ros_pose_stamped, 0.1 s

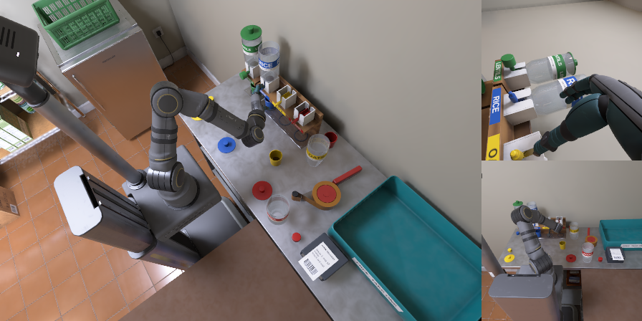R 531 76 239, 75 29 -59, 22 74 64, 72, tips 12 -3 105, 17 82 106, 3 82 106. Base. Camera 133 -492 1082, 17 42 -89, 81 -58 -12
pose: {position: {x: 0.5314, y: 0.0755, z: 0.2388}, orientation: {x: 0.242, y: 0.859, z: 0.270, w: 0.362}}
gripper: {position: 0.0720}
thumb: {thumb_x: 0.0124, thumb_y: -0.0029, thumb_z: 0.1054}
index: {index_x: 0.0172, index_y: 0.0818, index_z: 0.1056}
middle: {middle_x: 0.0031, middle_y: 0.0817, middle_z: 0.1057}
base: {forward: 0.0000, left: 0.0000, turn_left: 0.000}

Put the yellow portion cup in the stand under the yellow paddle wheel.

pose: {position: {x: 0.5167, y: 0.0491, z: 0.2129}, orientation: {x: 0.348, y: 0.829, z: 0.323, w: 0.296}}
gripper: {position: 0.0693}
thumb: {thumb_x: 0.0124, thumb_y: -0.0001, thumb_z: 0.1061}
index: {index_x: 0.0172, index_y: 0.0773, index_z: 0.1061}
middle: {middle_x: 0.0031, middle_y: 0.0793, middle_z: 0.1051}
base: {forward: 0.0001, left: -0.0001, turn_left: 0.000}
